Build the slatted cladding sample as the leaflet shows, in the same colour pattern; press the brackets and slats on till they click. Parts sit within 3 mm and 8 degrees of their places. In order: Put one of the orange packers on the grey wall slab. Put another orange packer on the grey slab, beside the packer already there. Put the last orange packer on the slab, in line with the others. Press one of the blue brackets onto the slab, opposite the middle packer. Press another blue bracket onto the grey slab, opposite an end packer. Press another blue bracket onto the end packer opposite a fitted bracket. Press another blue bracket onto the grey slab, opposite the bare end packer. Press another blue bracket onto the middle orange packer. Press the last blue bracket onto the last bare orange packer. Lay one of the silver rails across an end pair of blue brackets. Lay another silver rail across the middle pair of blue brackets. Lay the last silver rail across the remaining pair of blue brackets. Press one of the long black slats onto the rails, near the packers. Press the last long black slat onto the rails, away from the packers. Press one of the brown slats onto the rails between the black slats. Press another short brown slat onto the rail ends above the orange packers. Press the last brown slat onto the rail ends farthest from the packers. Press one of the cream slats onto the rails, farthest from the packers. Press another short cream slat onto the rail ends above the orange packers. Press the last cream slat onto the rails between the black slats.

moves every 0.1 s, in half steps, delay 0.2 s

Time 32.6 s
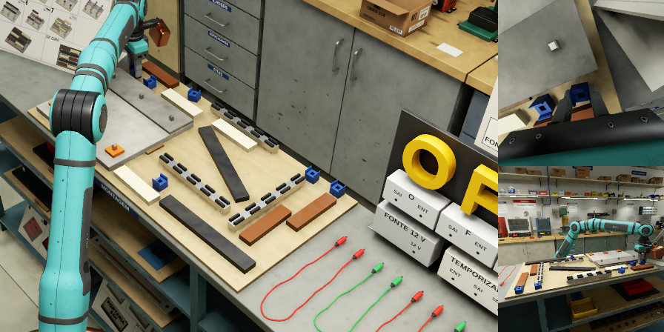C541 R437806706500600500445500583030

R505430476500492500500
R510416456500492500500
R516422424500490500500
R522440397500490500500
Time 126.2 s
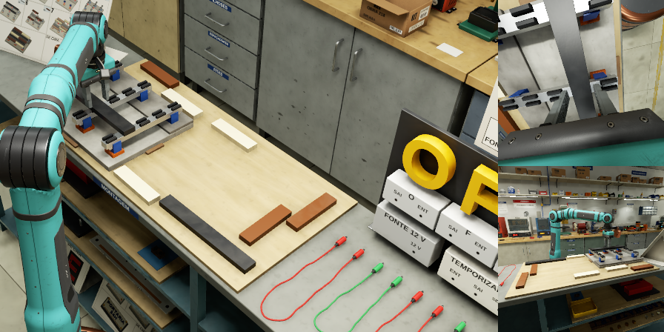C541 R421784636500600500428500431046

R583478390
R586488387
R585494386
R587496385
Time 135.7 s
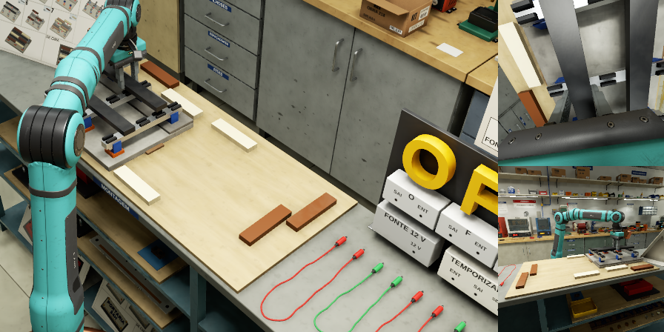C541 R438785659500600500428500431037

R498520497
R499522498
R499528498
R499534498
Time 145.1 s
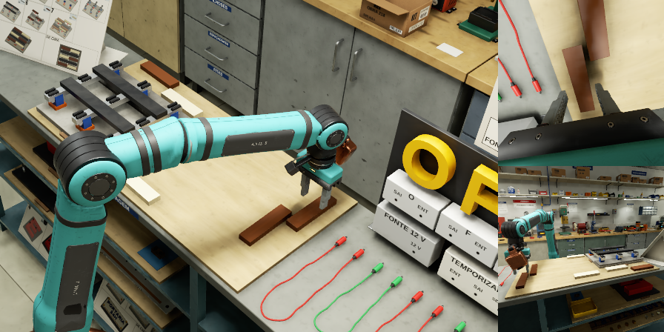C541 R566797558500600500431500572052

R497548500
R497542500
R497536500
R498520501
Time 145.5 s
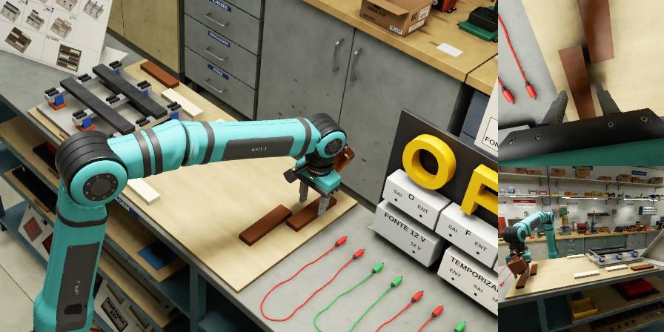C541 R566805558500600500431500572052

hold
hold
R497498500500500500460
R497498500500500500460
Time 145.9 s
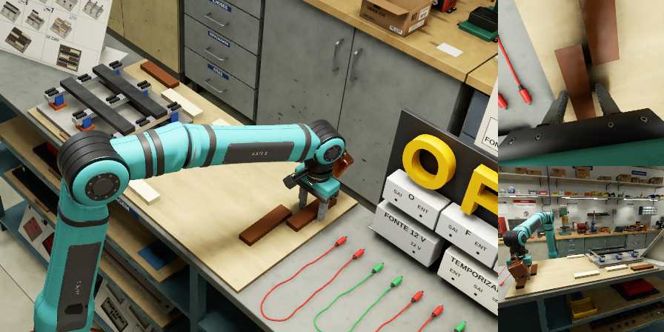C541 R566808558500600500431500572052

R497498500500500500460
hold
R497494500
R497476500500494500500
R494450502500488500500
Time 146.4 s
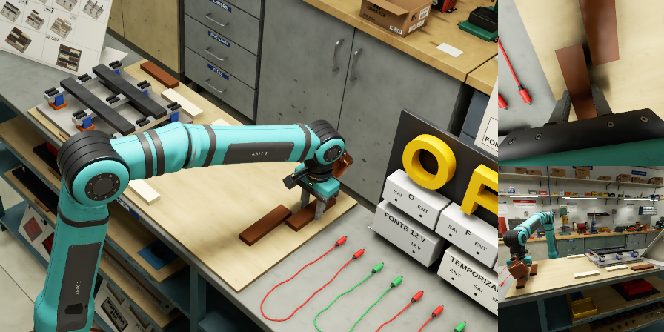C541 R566808558500600500431500572037

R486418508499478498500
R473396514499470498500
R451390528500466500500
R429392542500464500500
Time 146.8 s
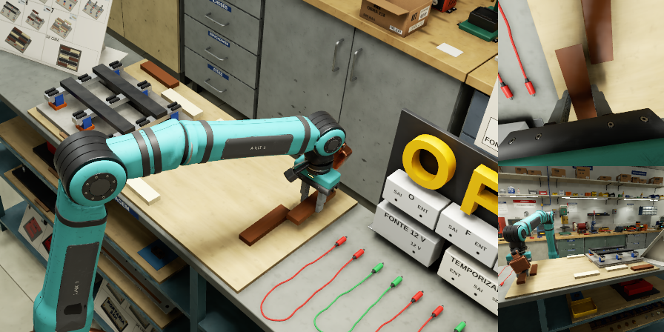C541 R564798559500600500423500564038

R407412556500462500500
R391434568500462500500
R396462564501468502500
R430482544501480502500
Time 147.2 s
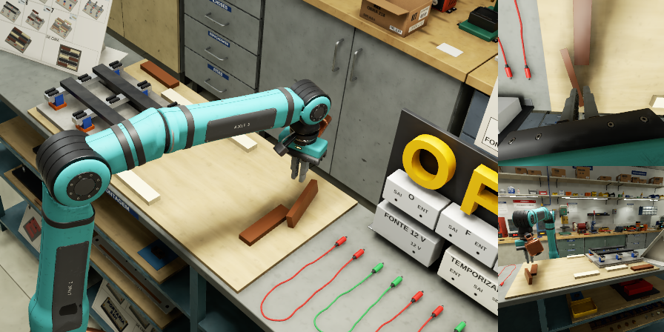C541 R551782567501600500411501546000

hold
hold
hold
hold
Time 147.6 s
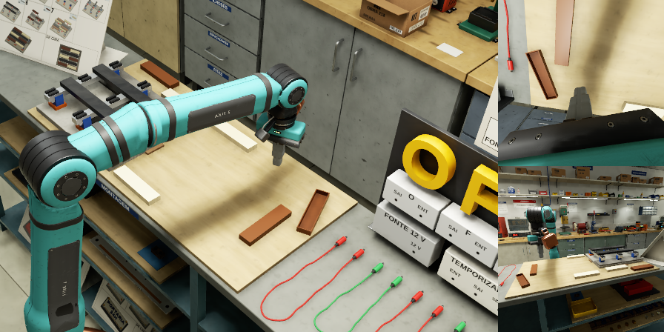C541 R543780573500600500408500538000

R517508485514500495540
R535518474526500488540
R552528462537500486540
R555532460540502483520
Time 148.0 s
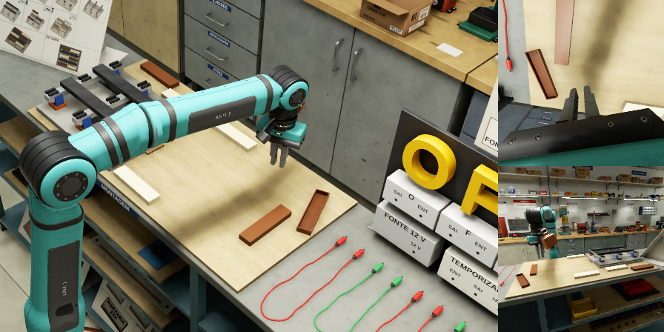C541 R545782571502600506408500538034

R558536460540502483500
R558540460540502480500
R558542460540502480500
R556546459540502480500
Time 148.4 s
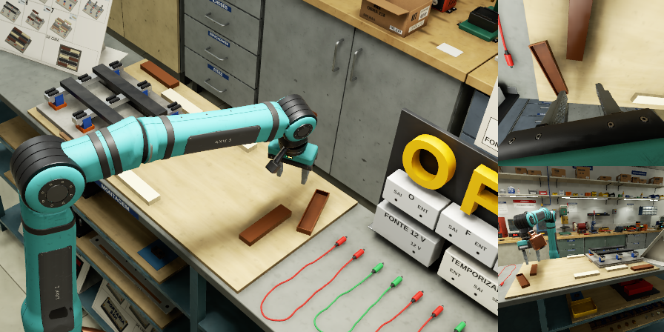C541 R555788565511595528408499539054

R556550459539502482500
R553550461537500483500
R537536473528500487500
R518518484
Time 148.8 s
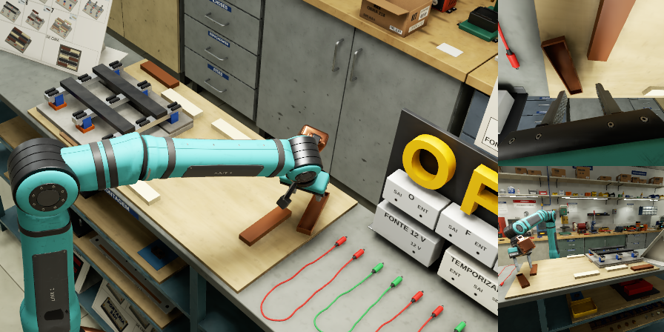C541 R564796558520585549408500539054

hold
hold
hold
R499512506
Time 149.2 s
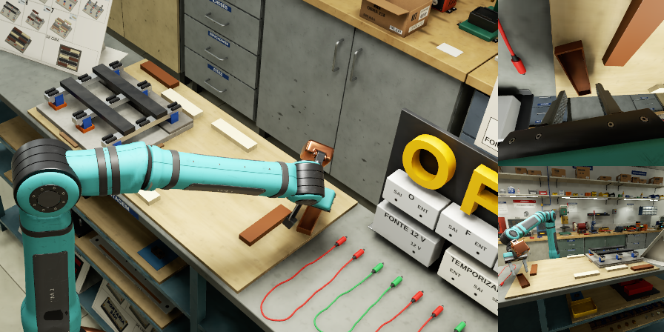C541 R567798556523581555408500539054

R503524510
R503536515
R503536515
R502530513
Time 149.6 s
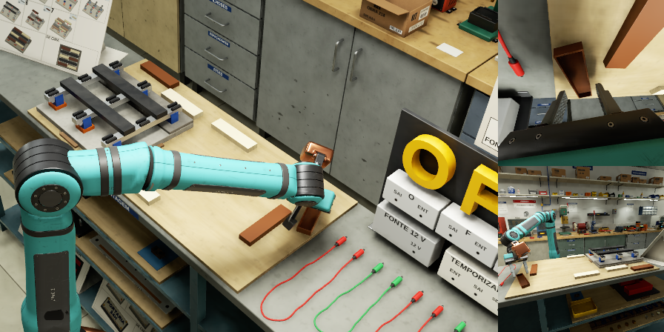C541 R567802558523581554408500539054

R501524509
R500514507
hold
R498500501
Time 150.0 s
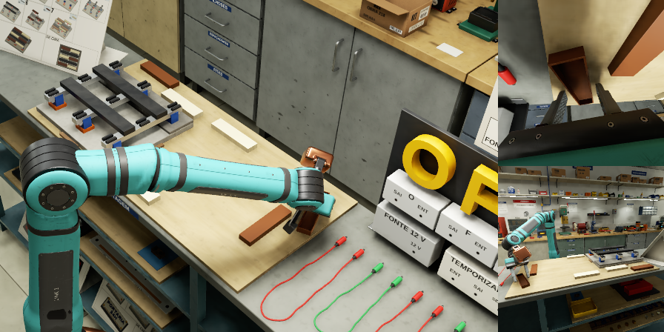C541 R568807559523581554408500539054

R497498500500500500460
R497498500500500500460
R497498500500500500460
R497496500500500500490
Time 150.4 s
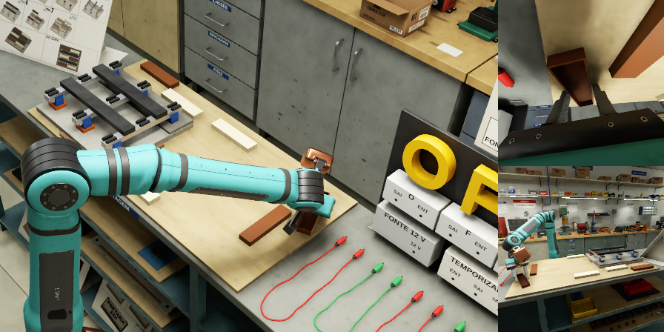C541 R568807560523581554408500539037

R497496500500500500490
R497486500500500500490
R497474500
R498458501
R496450501497498500500
R482452509488490504500
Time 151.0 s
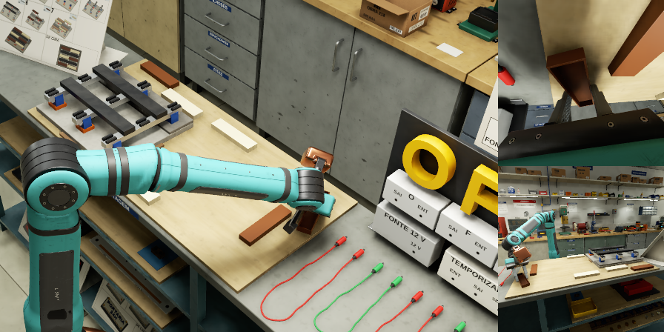C541 R568805560523581554408500539037

R463458514476482508500
R451464521468476511500
R447466522464472512500
R444466521463472510500
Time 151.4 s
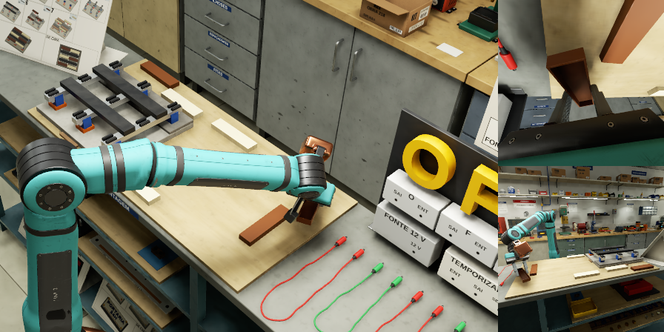C541 R565798561518585549406500533037

R444468521463470510500
R444468521462472508500
R444470521462472506500
R444472521461472504500
